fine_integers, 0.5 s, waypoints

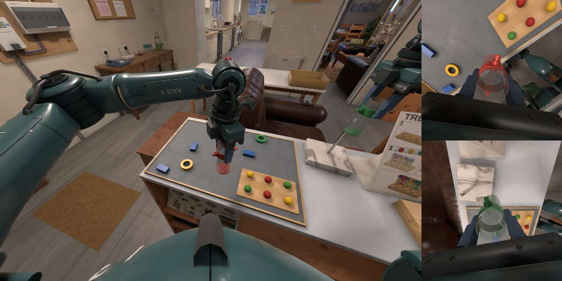R 485 -482 1134, 0 1 -100, -99 11 1, 46. L 399 -39 1041, -1 -2 -100, -93 -37 2, 46. Base. Camera 113 -1 1349, 74 0 -67, 0 -100 0
48460,-48201,113352,20970,-23389,-113,4640,39862,-3916,104079,25787,-17538,78,4640,0,0,0

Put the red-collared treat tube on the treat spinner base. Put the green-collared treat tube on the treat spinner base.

43532,-58700,120872,22318,-22071,8,3662,39778,-3995,104105,25725,-17503,155,3670,-9,-16,-2
